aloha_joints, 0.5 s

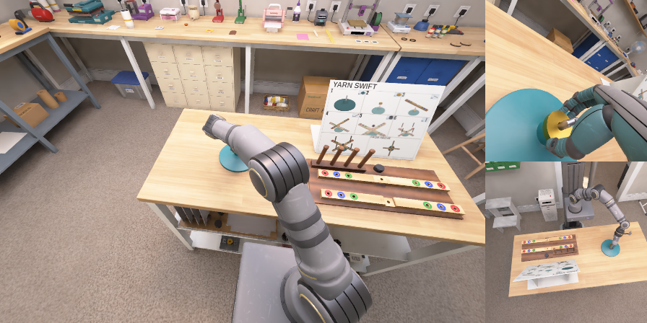R joints -41 43 -3 75 -40 59 97, 534 260 62, 0 0 -100, 80 -60 0, 35, tips 12 15 104, 20 63 105, 5 64 105. Torso joints 518. Base. Head 8 52. Camera 14 170 644, 61 8 -79, 14 -99 0
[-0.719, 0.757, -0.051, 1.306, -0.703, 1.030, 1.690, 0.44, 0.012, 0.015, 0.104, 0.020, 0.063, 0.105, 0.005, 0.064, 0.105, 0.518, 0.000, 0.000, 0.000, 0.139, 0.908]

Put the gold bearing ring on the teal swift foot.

[-0.719, 0.756, -0.050, 1.305, -0.702, 1.031, 1.689, 0.55, 0.012, 0.009, 0.104, 0.020, 0.069, 0.105, 0.005, 0.069, 0.105, 0.518, 0.000, 0.000, 0.000, 0.139, 0.908]
